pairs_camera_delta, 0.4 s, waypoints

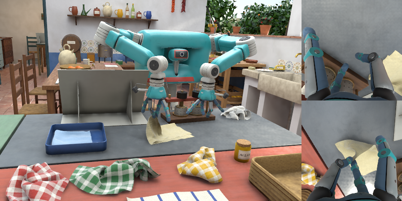R 19 61 1092, -4 97 25, 72 -15 68, 0, tips 0 -6 125, 75 0 122, 0 4 127, -75 0 122. L 269 66 1266, -3 96 26, 28 26 -92, 27, tips 0 20 123, 95 0 110, 0 -20 123, -96 0 109. Base. Camera 452, 4 -96 -26

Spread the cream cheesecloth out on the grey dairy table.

R: position x=-16 y=+31 z=+43 rotation rx=+0.4 ry=-0.1 rz=+0.1 grip=+1 thumb thumb_x=+0 thumb_y=+32 thumb_z=-28 index index_x=+1 index_y=+0 index_z=+0 middle middle_x=+0 middle_y=-49 middle_z=-49 ring ring_x=+0 ring_y=+0 ring_z=+0 | L: position x=+0 y=+0 z=+0 grip=+1 thumb thumb_x=+0 thumb_y=+1 thumb_z=+0 index index_x=+2 index_y=+0 index_z=-2 middle middle_x=+0 middle_y=-1 middle_z=+0 ring ring_x=+0 ring_y=+0 ring_z=+0
